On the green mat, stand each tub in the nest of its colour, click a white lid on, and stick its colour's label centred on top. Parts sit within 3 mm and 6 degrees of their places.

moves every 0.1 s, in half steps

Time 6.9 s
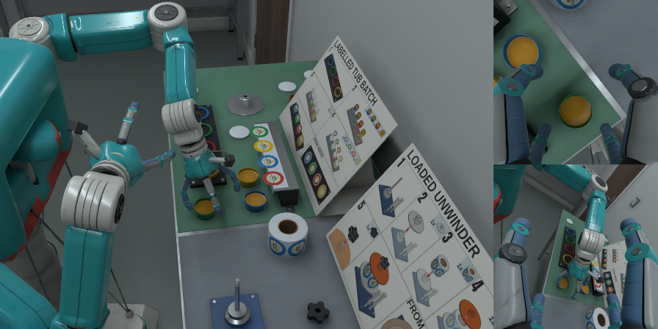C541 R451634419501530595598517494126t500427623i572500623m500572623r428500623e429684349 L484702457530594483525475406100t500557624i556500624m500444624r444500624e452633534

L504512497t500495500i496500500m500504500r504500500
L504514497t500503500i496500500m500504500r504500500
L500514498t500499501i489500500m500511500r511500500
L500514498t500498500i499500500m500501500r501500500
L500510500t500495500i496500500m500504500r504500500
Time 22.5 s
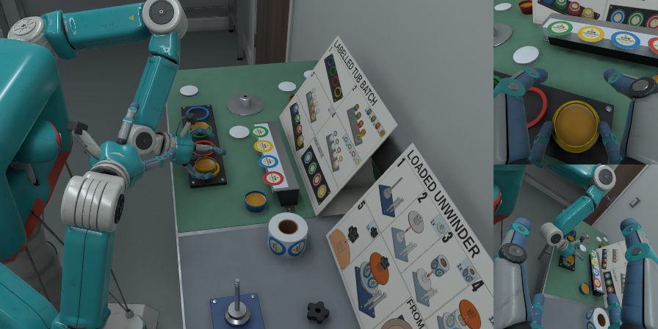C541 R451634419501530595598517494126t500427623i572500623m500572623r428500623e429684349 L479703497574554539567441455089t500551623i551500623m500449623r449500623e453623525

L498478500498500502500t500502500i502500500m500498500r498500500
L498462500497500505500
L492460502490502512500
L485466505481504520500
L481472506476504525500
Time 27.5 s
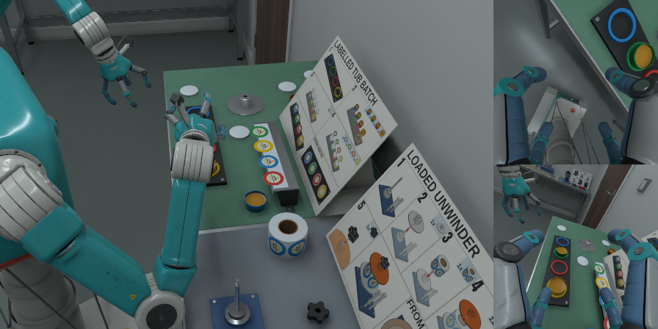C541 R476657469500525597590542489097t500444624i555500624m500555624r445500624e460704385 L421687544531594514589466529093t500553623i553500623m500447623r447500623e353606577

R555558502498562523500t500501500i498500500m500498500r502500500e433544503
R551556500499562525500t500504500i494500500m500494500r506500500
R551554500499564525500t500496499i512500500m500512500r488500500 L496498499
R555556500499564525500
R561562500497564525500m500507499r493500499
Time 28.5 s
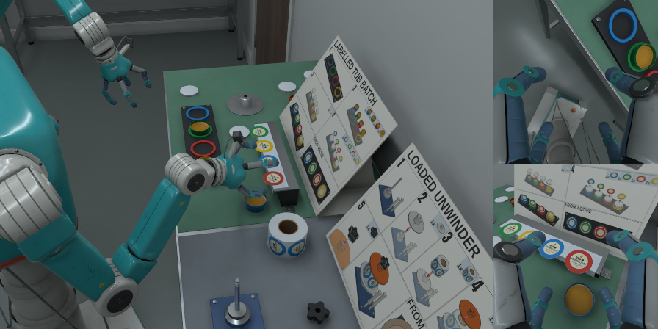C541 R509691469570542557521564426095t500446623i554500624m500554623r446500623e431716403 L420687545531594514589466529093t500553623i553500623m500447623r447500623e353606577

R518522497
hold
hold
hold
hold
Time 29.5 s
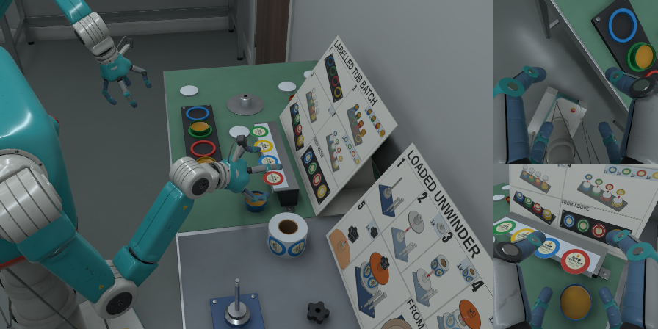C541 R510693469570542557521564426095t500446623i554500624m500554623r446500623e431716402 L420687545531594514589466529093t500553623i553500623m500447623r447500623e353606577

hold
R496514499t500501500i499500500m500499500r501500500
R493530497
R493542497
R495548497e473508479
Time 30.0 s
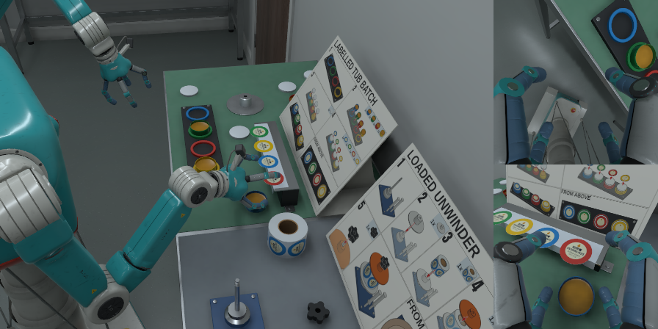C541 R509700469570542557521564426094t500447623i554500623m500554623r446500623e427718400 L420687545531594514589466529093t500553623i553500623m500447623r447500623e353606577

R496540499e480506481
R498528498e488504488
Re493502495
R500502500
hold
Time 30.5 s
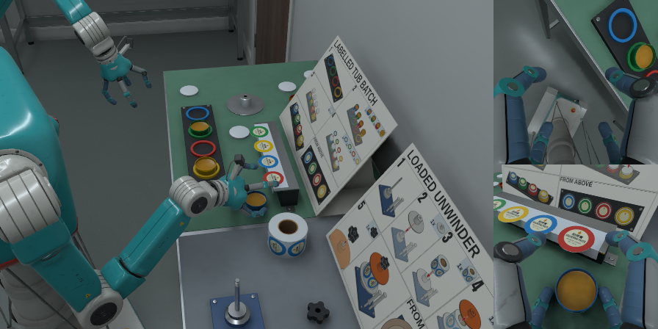C541 R509706469570542557521564426094t500447623i553500623m500554623r446500623e424719397 L421687545531594514589466529093t500553623i553500623m500447623r447500623e353606577

Rt500503500i497500500m500496500r504500500
Rt500510500i490500500m500495500r505500500
Rt500509500m500495500r505500500
Rt500502500i496500500m500495500r505500500
Rt500499500i497500500m500495500r505500500
Rm500495500r505500500
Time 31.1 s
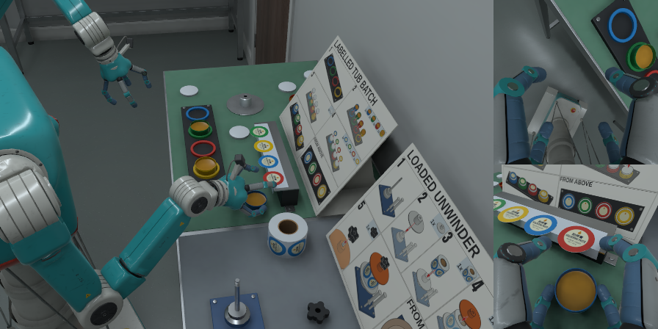C541 R509706469570542557521564426081t500453623i545500623m500547623r453500623e424719397 L421687545531594514589466529093t500553623i553500623m500447623r447500623e353606577

Rt500502500
Rt500501500i498500500m500498500r502500500
Rt500504500i493500499m500492500r508500500
Rt500508499i488500498m500487499r513500499
Rt500509499i487500498m500485498r515500498
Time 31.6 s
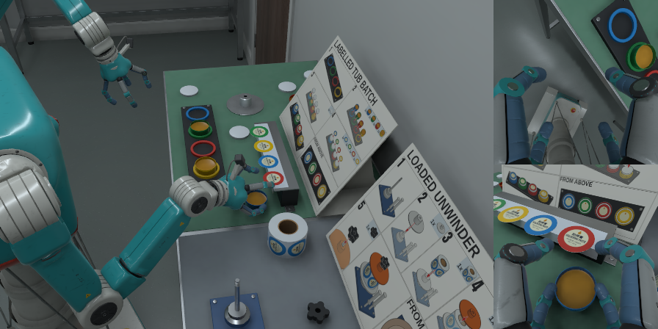C541 R509706469570542557521564426072t500459623i537500622m500544623r456500623e424719397 L421687545531594514589466529093t500553623i553500623m500447623r447500623e353606577

Rt500499500i505500500m500499500r501500500
Ri509500501m500499500
hold
Rr502500500
R497494496m500497500r503500500
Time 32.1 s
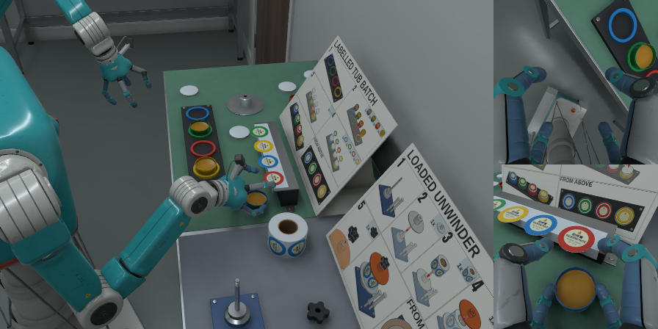C541 R509706469570542557521564426076t500456623i543500623m500546623r454500623e424719397 L421687545531594514589466529093t500553623i553500623m500447623r447500623e353606577

R490480492
R482464489m500496500r504500500
R467444498500490500500
R454432513500480500500e526496499
R449446542500474498500m500496499r505500499e528494509
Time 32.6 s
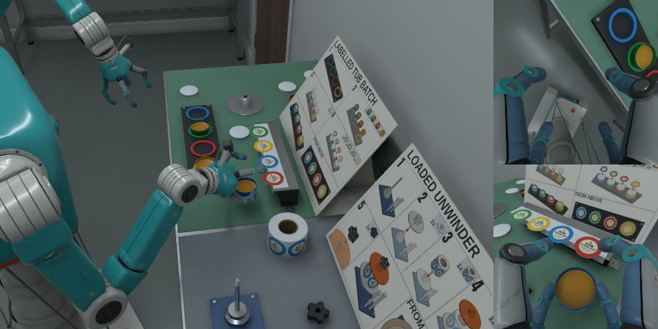C541 R501694470565542564528564429076t500456623i543500623m500545623r455500623e426718397 L421687545531594514589466529093t500553623i553500623m500447623r447500623e353606577

R449468571500470500500m500495499e525492524
R452484589500468500500e524490530
R455490592500466500500e526488532
R458494590500464500500m500495500r505500500e530486531
R460496589500462500500m500494500e534484530
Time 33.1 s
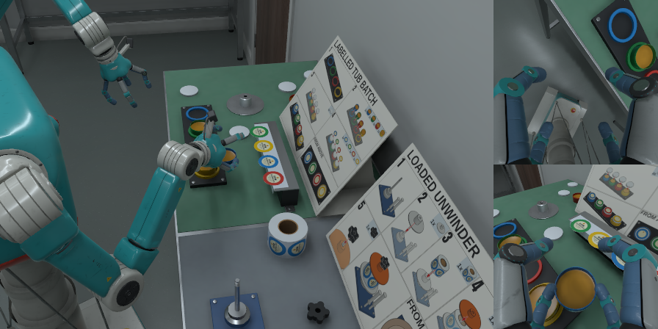C541 R488691494541542581549564441075t500456623i543500623m500545623r455500623e433715405 L420687545531594514589466529093t500553623i553500623m500447623r447500623e353606577

R462496587500462500500r506500500e535480532
R462496587500464500500e535478534
R460496589502464500500
R460496589502464500500m500494500
R461496591500464502500r507500500
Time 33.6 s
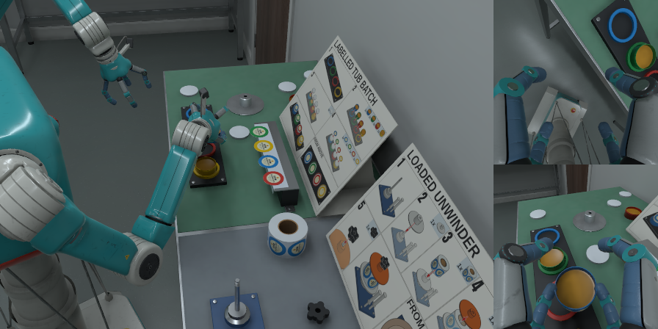C541 R476691519511542590567564462075t500456623i543500623m500545623r455500623e443709416 L421687545531594514589466529093t500553623i553500623m500447623r447500623e353606577

R459496593500466502500m500493500
R459498593500470500500
R462500587500474500500r507500499
R470504565500482500500m500493499
R480506543502488500500
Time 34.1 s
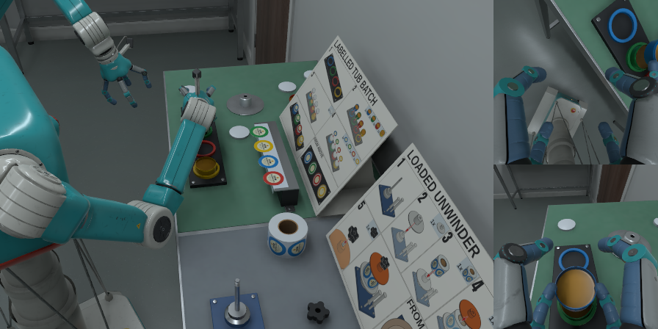C541 R466692541490543590573564478075t500456623i543500623m500545623r456500623e447698431 L421687545531594514589466529093t500553623i553500623m500447623r447500623e353606577

R488502523r507500499
Rm500492499
hold
hold
Rr508500499
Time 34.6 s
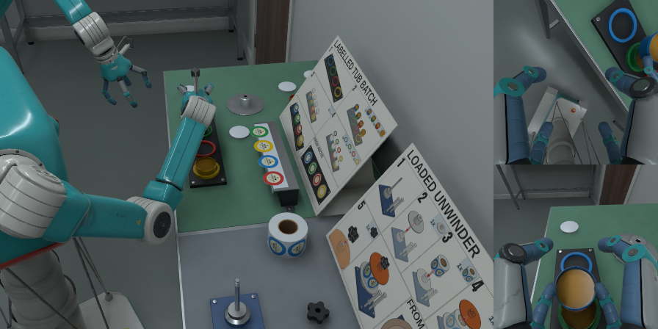C541 R465692543488542590574564480075t500456623i543500623m500544623r456500623e447697433 L421687545531594514589466529093t500553623i553500623m500447623r447500623e353606577

R500498498
hold
R500498498m500492499
R500498498
hold
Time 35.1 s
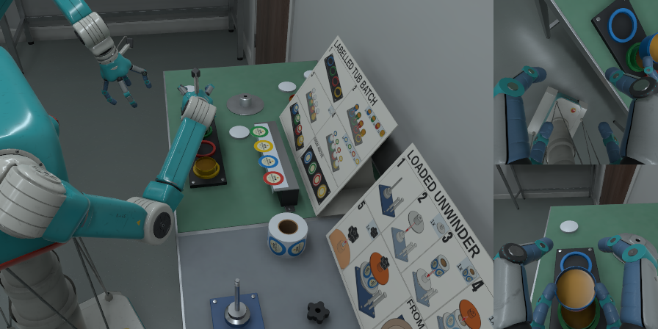C541 R465693543488542590574564480075t500456623i543500623m500544623r456500623e447697433 L421687545531594514589466529093t500553623i553500623m500447623r447500623e353606577

hold
R498504519m500491499
R494512542
R490516563r509500499
R489522571e501456549
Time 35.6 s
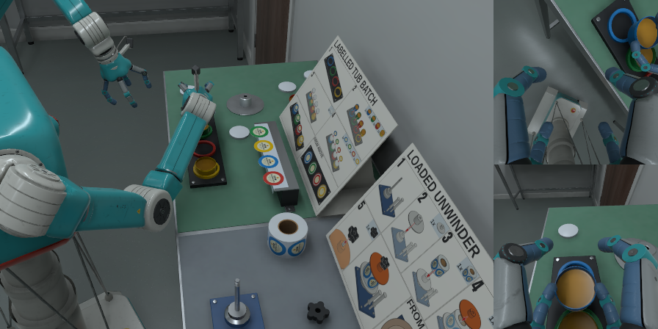C541 R464696554488542590574564480075t500456623i543500623m500544623r456500623e446693438 L421687545531594514589466529093t500553623i553500623m500447623r447500623e353606577

R490526555500500500500e506462533
R495528529e509476517
R498524511e505492505
R500518502t500496500i505500500m500495499r505500500
Rt500492500i509500500m500501500r500500501
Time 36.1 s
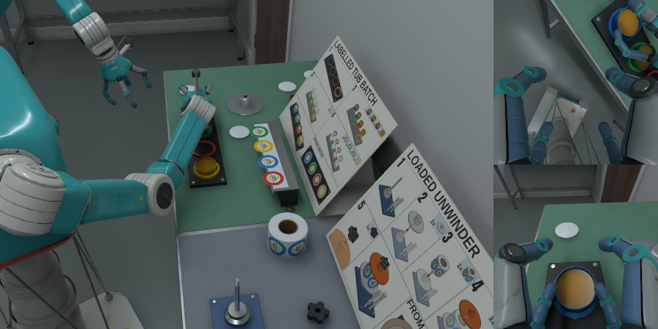C541 R463703560488542590574564480077t500455623i545500623m500545623r455500623e448687443 L421687545531594514589466529093t500553623i553500623m500447623r447500623e353606577

Ri508500500m500502500r498500501
R498498498m500502500r498500500
Rm500502500r497500500
Rm500503500
Rm500504500r496500499
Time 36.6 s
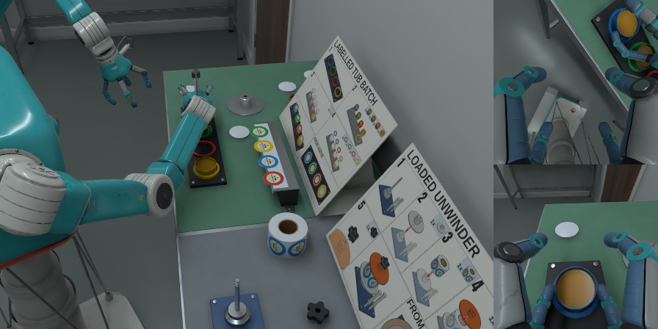C541 R463704560488542590574564480086t500449623i551500623m500548623r452500624e448688443 L421687545531594514589466529093t500553623i553500623m500447623r447500623e353606577

Rm500504500
hold
Rr498500500
hold
hold
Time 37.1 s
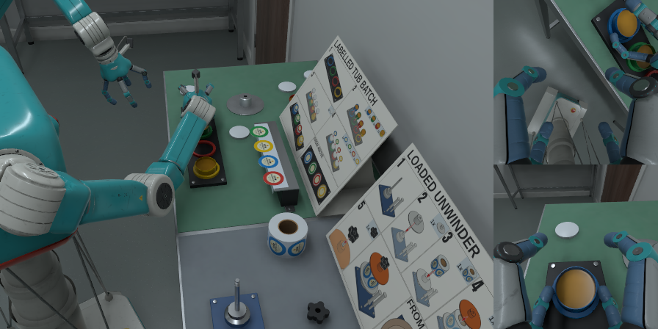C541 R463704560488542590574564480089t500449623i552500623m500551623r448500623e448688443 L421687545531594514589466529093t500553623i553500623m500447623r447500623e353606577

R500476498t500498500i502500500m500502500r498500500
R502456487498500498500
R509456453491500498500
R517466417487502494500
R519474399484504493500 L500496498
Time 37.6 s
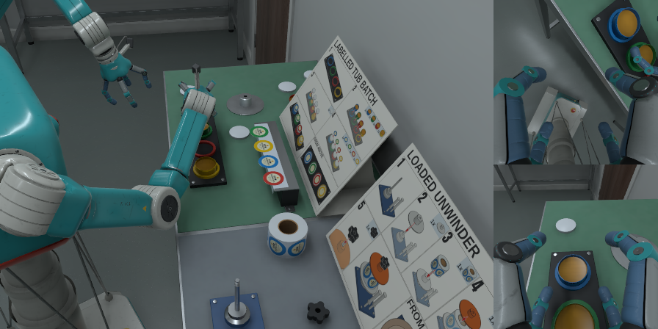C541 R466695547491549587576560474093t500447623i553500623m500553623r447500623e451691437 L421687545531594514589466529093t500553623i553500623m500447623r447500623e353606577

R518480393480504492500
R520484392478502492500
R522484392476502492500e537510440
R522484392476504490500e540502441
R520482394476504490500
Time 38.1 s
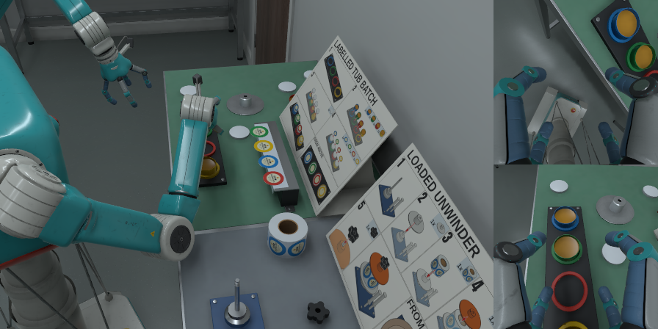C541 R473692518499566575579547460093t500447623i553500623m500553623r447500623e460696420 L421687545531594514589466529093t500553623i553500623m500447623r447500623e353606577

R520484392474504491500
R520484392471504489500
R520484392471504489500
R520482394471504489500e548472442
R520482394471502489500e565450424
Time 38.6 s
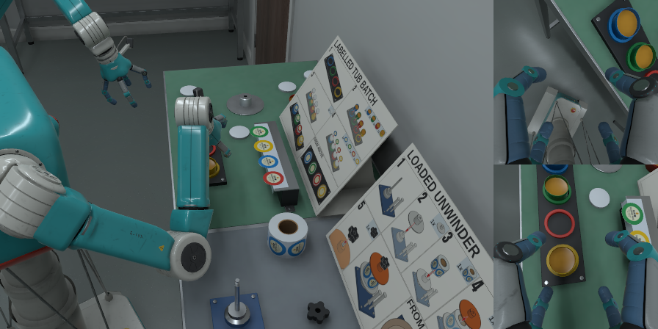C541 R479688488510582556581527447093t500447623i553500623m500553623r447500623e470693406 L421687545531594514589466529093t500553623i553500623m500447623r447500623e353606577

R522482392471502489500e568432411
R522484392472504491500e561420407
R520484394474504491500e551412403
R520484394474504491500e538406401
R520484394476504490500e523402400
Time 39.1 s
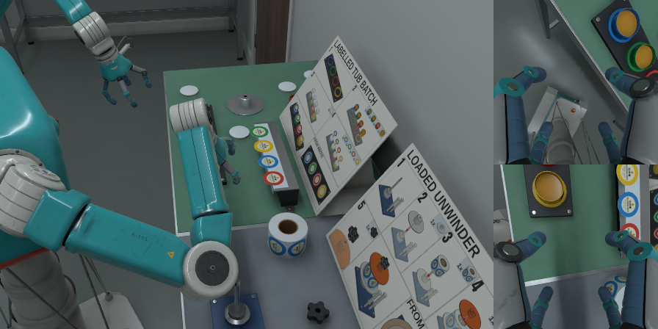C541 R485685459520592534580505440093t500447623i553500623m500553623r447500623e485671380 L421687545531594514589466529093t500553623i553500623m500447623r447500623e352606577

R520484394476504492500e508410403
R518484395478504492500e493418410
R519484397480504492500e481424410
R518486403483502495500e471436414
R515488422487502496500
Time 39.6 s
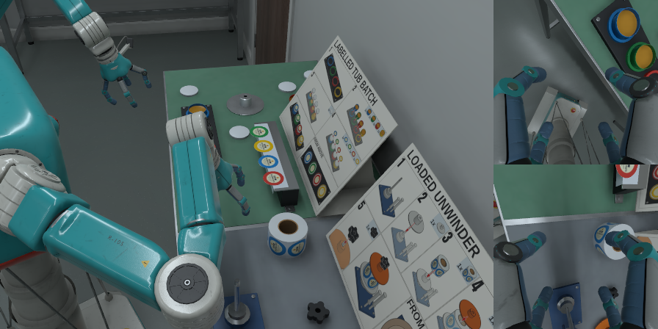C541 R491682431527595516578488438093t500447623i553500623m500553623r447500623e482649354 L420687545531594514589466529093t500553623i553500623m500447623r447500623e353606577

R512492445491502498500
R505494473496500499500
R500496492
hold
hold
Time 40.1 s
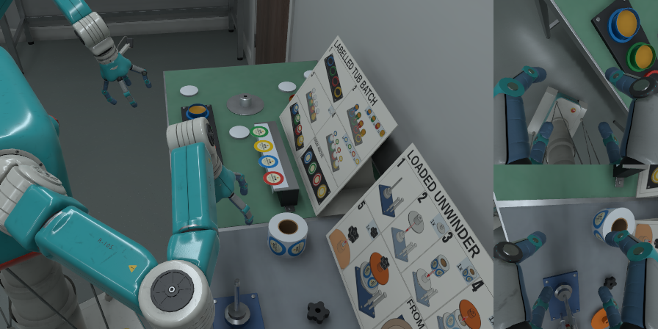C541 R492681425528595513577486438093t500447623i553500623m500553623r447500623e478645347 L421687545531594514589466529093t500553623i553500623m500447623r447500623e352606577

B500500503
B500500511
B500500524
B500501537
R498496500 L496498501 B500502548
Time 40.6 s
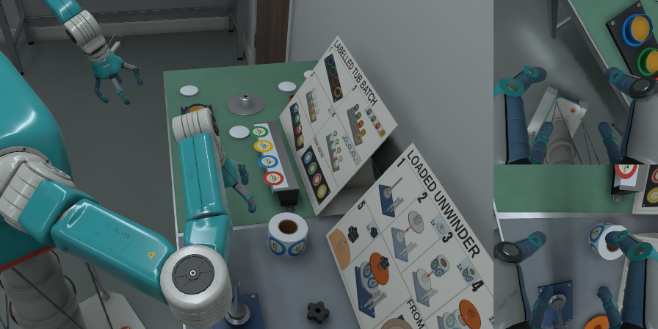C541 R494681435527595515582486445093t500447623i553500623m500553623r447500623e485645354 L412687548530594517587466536093t500553623i553500623m500447623r447500623e345606575

R500498502 B500503557
R500498502 B500504565
B500506571
L498498500 B500508573
B500511575
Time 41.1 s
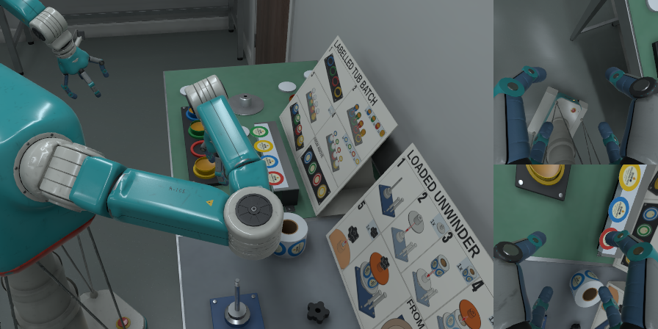C541 R494681466522595522593486467093t500447623i553500623m500553623r447500623e504645385 L386687555525594523575466557093t500553623i553500623m500447623r447500623e314606565

R498498500 B501513574
B501515570
B501517562
B501520555
B500522543
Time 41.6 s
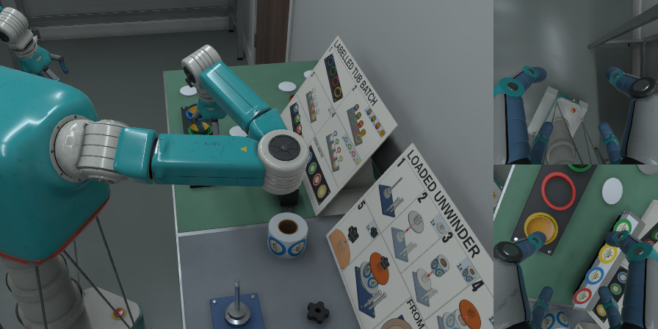C541 R486681497516595526599486492093t500447623i553500623m500553623r447500623e517645423 L359687556518594529558466574093t500553623i553500623m500447623r447500623e286606546

B500524530
R501498496 L502496498 B499525525
B499526511
B500527503
R499496496 L502496498 B504527492
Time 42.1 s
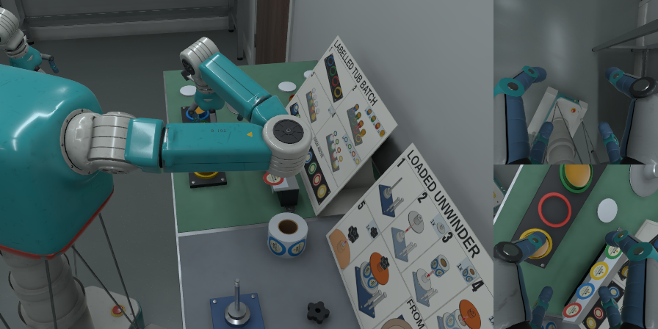C541 R483681505514595527599486498093t500447623i553500623m500553623r447500623e520645434 L354687556516594530553466578093t500553623i553500623m500447623r447500623e280606541

B509527477
R502498498 B514527456
B519526438
L504498499 B524524425
R502498500 B529521415
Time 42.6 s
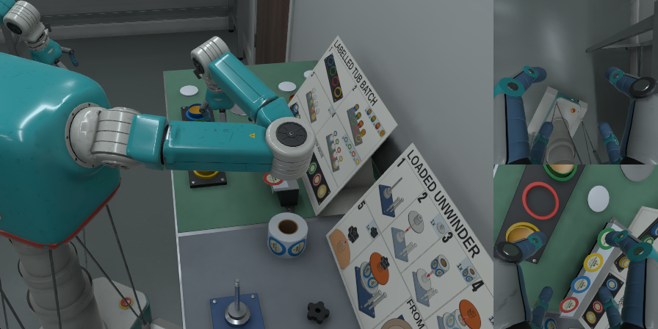C541 R492681504517595526598486488093t500447623i553500623m500553623r447500623e521645432 L368687568519594528561466572093t500553623i553500623m500447623r447500623e291606557

R502500500 B532519407
R502500498500502500500 B536516400
R500498498 B539513397
L502498500 B542509394
L502498500500502500500 B543506390
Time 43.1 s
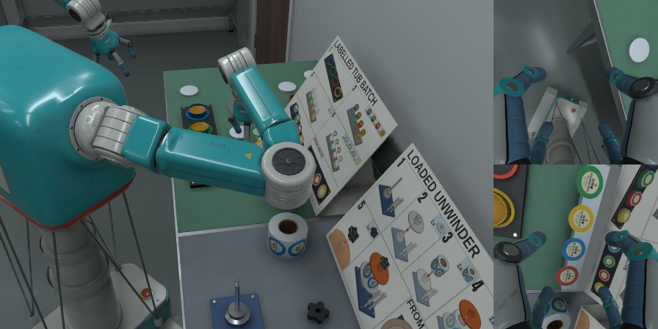C541 R511681489523595520591486462093t500447623i553500623m500553623r447500623e520644413 L408687584526594522578466553093t500553623i553500623m500447623r447500623e329606593

B544503391
B545499394
B545495399
L502498498 B543493408
B541490425
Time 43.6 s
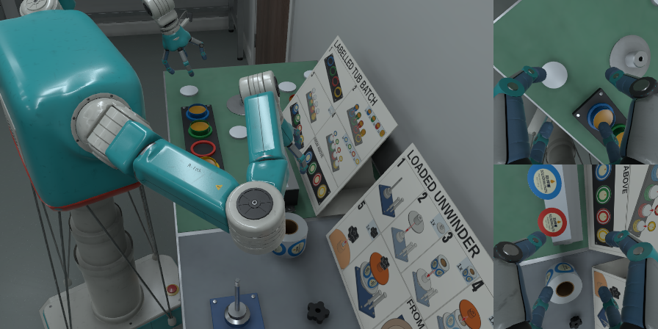C541 R524681461529595511572486432093t500447623i553500623m500553623r447500623e506645387 L462687586532594511592466522093t500553623i553500623m500447623r447500623e390606622

B538487445
R500498500 L498498500500498500500 B534486464
B529484475
R500496500 B523483483
R500496502500498500500 L496496501 B516482493
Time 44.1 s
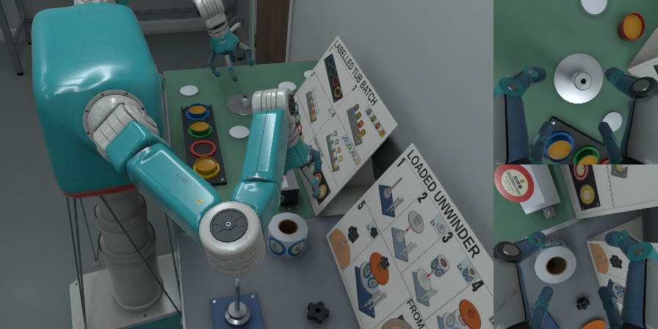C541 R531681446530595505557486419093t500447623i553500623m500553623r447500623e496645376 L494687581533594505594466504093t500553623i553500623m500447623r447500623e435606630

R498498500 L496496501 B509481502
B503480512
hold
R498496500
hold
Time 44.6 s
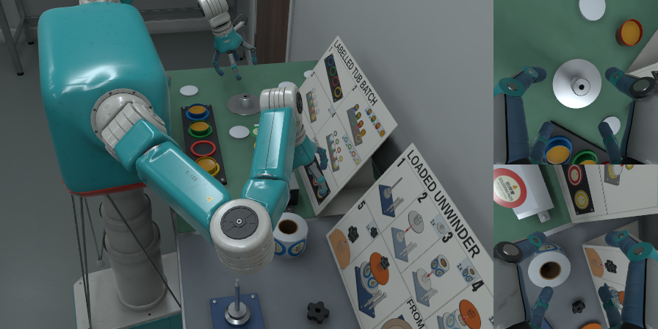C541 R534681449530595506559486421093t500447623i553500623m500553623r447500623e500645377 L495687583533594506594466506093t500553623i553500623m500447623r447500623e437606631

hold
hold
hold
L520500500502504500500t500501500i501500500m500499500r499500500 B500500500
L544502498504508499500
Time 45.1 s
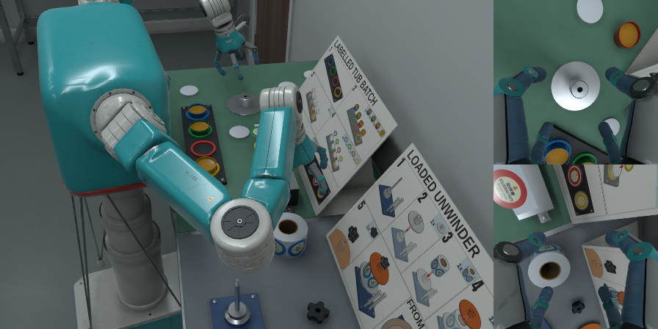C541 R535681450530595506559486421093t500447623i553500623m500553623r447500623e501645377 L498687583534594506594466504093t500553623i553500623m500447623r447500623e438606631

L573506498506516501500
R495496497 L591506497510522500500i501500500m500499500
R495496497 L603506496514528499500e567512457
L609510497516532499500e568516450
L609510497516532499500e564524451
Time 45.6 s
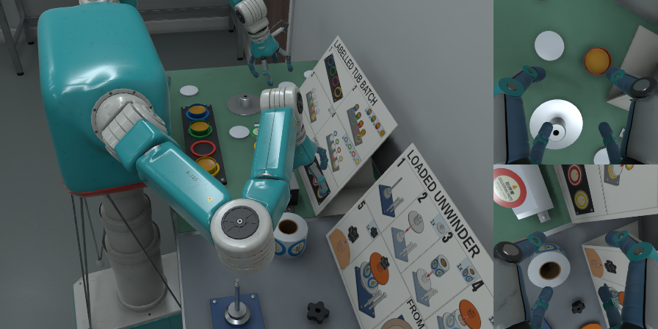C541 R534681449530595506559486421093t500447623i553500623m500553623r447500623e500645377 L525690583535593509592468477094t500554623i554500623m500446623r446500623e454610621

L606512498516532499500e562532449
L602514499514530499500
L595520498512526500500
R500498502 L569526501508518498500
L541526502506510499500
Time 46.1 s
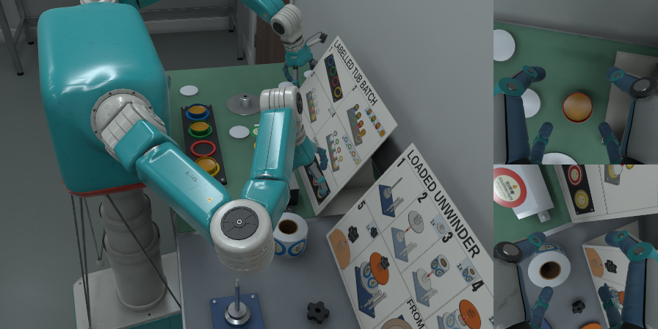C541 R534681449530595506559486421093t500447623i553500623m500553623r447500623e500645377 L549696583536593511584473453095t500554623i554500623m500446623r446500623e469621608

L518514501
L504502497502502498500
hold
L498496500
hold
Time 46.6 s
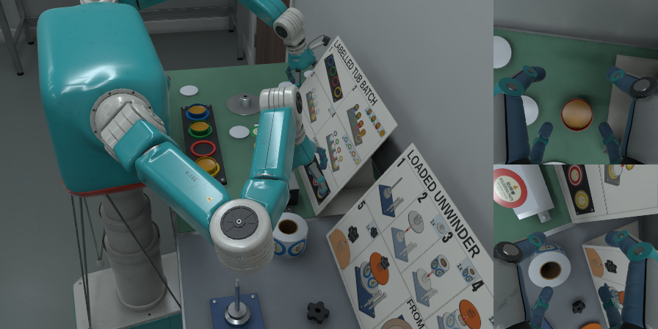C541 R534681449530595506559486421093t500447623i553500623m500553623r447500623e500645377 L550698583537592512583472452095t500554623i554500623m500446623r446500623e470623606

hold
L496512499t500499500i499500500m500501500r501500500
L495528497
L493538495
L495540497
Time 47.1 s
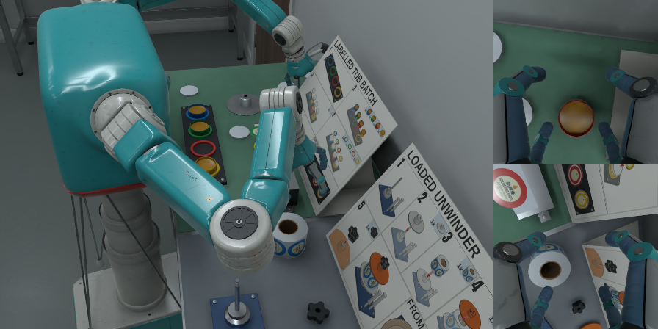C541 R534681449530595506559486421093t500447623i553500623m500553623r447500623e500645377 L550704582537592512583472452093t500553623i553500623m500447623r447500623e471626606

L496534499
L496526499
hold
L500500498
hold
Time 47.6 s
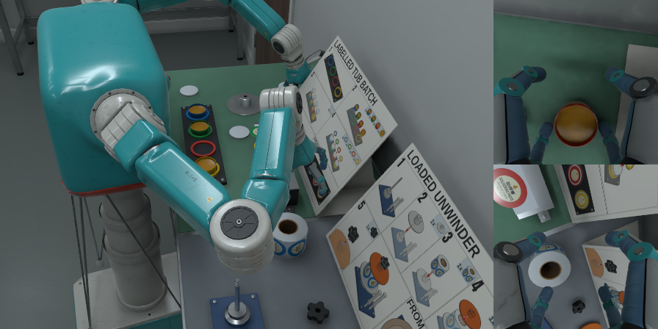C541 R534681449530595506559486421093t500447623i553500623m500553623r447500623e500645377 L550709582537592512583472452093t500553623i553500623m500447623r447500623e472629606

Lt500495500i495500500m500505500r505500500
L498498500
Li495500500m500505500r505500500
Lt500498500i495500500m500505500r505500500
Li495500500m500505500r505500500
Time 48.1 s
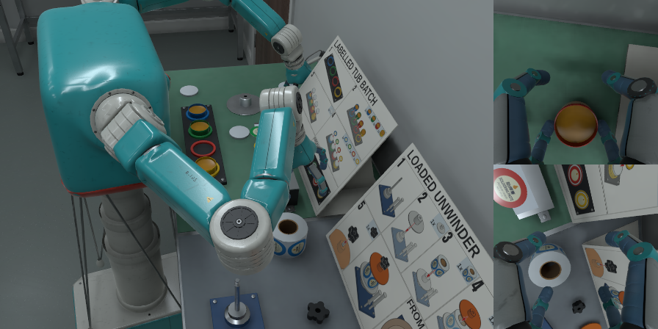C541 R534681449530595506559486421093t500447623i553500623m500553623r447500623e500645377 L550709582537592512583472452082t500548623i547500623m500453623r453500623e472629606

Lt500498500
Lt500497500m500501500r501500500
Lt500496500m500499500
Li495500500m500506500r506500500
Lt500494500i489500499m500512499r512500499
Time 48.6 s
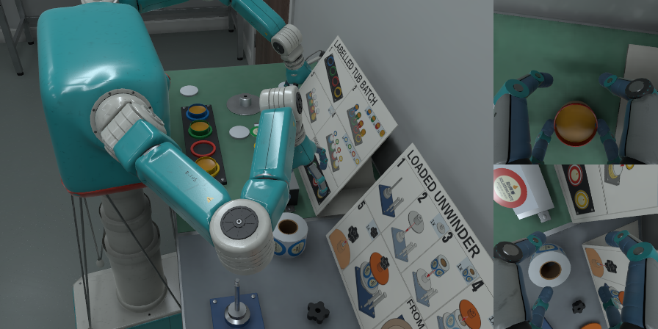C541 R534681449530595506559486421093t500447623i553500623m500553623r447500623e500645377 L550709582537592512583472452077t500544623i543500623m500454623r455500623e472629606

Lt500492499i486500498m500516498r516500498
Lt500501500i503500500m500501500r501500500
Lt500503500m500501500
hold
hold
